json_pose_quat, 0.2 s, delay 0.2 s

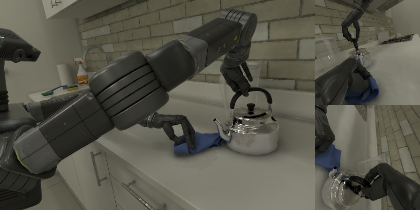R 640 -414 176, 38 -22 -90, 51 86 0, 15, tips 16 31 124, 21 60 126, 5 61 125, -12 57 122, -27 57 109. L 492 -322 30, 4 -63 -77, -71 52 -47, 0, tips 13 -39 124, 21 -50 125, 5 -51 127, -11 -42 119, -27 -49 109. Camera 65 -751 353, 58 76 -29, 77 -63 -12
{"right": {"position": [0.640, -0.414, 0.176], "rotation": [0.217, 0.260, 0.939, -0.058], "gripper": 0.015, "thumb": [0.016, 0.031, 0.124], "index": [0.021, 0.060, 0.126], "middle": [0.005, 0.061, 0.125], "ring": [-0.012, 0.057, 0.122], "little": [-0.027, 0.057, 0.109]}, "left": {"position": [0.492, -0.322, 0.030], "rotation": [0.112, 0.372, -0.865, 0.318], "gripper": 0.000, "thumb": [0.013, -0.039, 0.124], "index": [0.021, -0.050, 0.125], "middle": [0.005, -0.051, 0.127], "ring": [-0.011, -0.042, 0.119], "little": [-0.027, -0.049, 0.109]}}

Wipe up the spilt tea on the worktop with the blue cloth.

{"right": {"position": [0.639, -0.415, 0.176], "rotation": [0.215, 0.261, 0.939, -0.059], "gripper": 0.001, "thumb": [0.014, 0.051, 0.117], "index": [0.021, 0.050, 0.121], "middle": [0.005, 0.055, 0.122], "ring": [-0.011, 0.055, 0.121]}, "left": {"position": [0.518, -0.294, 0.086], "rotation": [0.109, 0.380, -0.869, 0.298], "thumb": [0.019, -0.070, 0.109], "index": [0.019, -0.031, 0.116], "middle": [0.005, -0.039, 0.120], "ring": [-0.012, -0.044, 0.120], "little": [-0.028, -0.049, 0.109]}}
